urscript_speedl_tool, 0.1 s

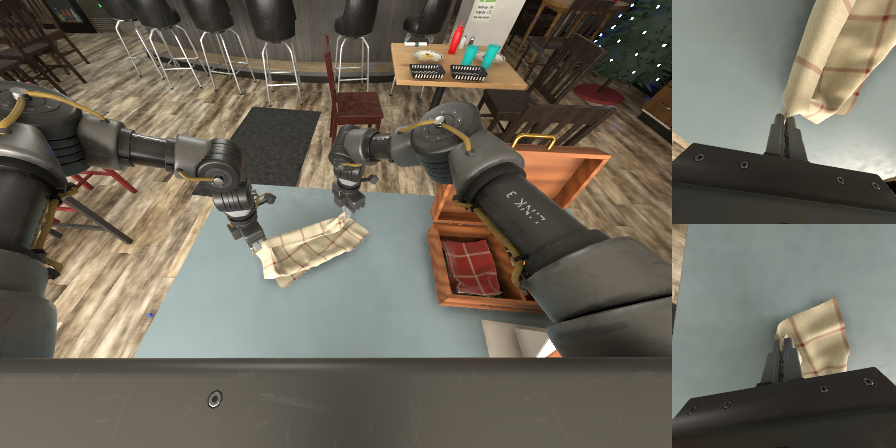R 38 612 480, 0 100 -1, 59 0 -80, 3. L -238 577 338, -5 100 -4, 60 0 -80, 3. Base. Head 0 54. Camera 661, 0 81 58, 100 0 0

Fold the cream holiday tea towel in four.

speedl(in_tool([-0.004, -0.043, 0.052, 0.00, 0.00, 0.00]), a=5) # right
rq_move(241) # right
speedl(in_tool([0.005, -0.040, 0.043, -0.02, 0.04, 0.00]), a=5) # left
rq_move(245) # left
set_base([0.000, 0.000, 0.00])
set_head([0.00, 0.00])
